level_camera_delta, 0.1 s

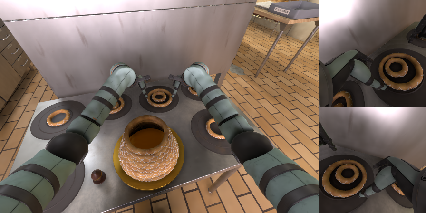R 68 446 539, -36 93 5, 12 0 99, 53, tips 13 -5 104, 13 84 105, 5 36 62. L -70 447 538, 37 93 5, 12 1 -99, 51, tips 13 4 105, 13 -82 106, 5 -36 63. Base. Head 0 33. Camera 516, 0 72 69, 100 0 0

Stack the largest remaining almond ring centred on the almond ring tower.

R498527504501500501501t500500500i500500500m500500500 L500527505501500499501t499501500i499497499m500500500 B500500500
